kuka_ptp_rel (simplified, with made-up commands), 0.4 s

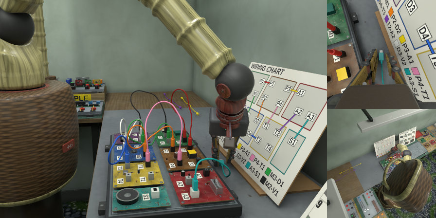R joints 9 37 51 47 34 59 -129, 691 28 829, -6 50 -86, 99 14 1, 24. Torso joints 260. Base. Camera 711 -701 1160, -25 93 -26, 96 26 1

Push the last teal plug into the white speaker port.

PTP_REL {A1 -0.02, A2 0.28, A3 -0.12, A4 -0.19, A5 -0.03, A6 0.06, A7 0.08}
GRIP(0.0)
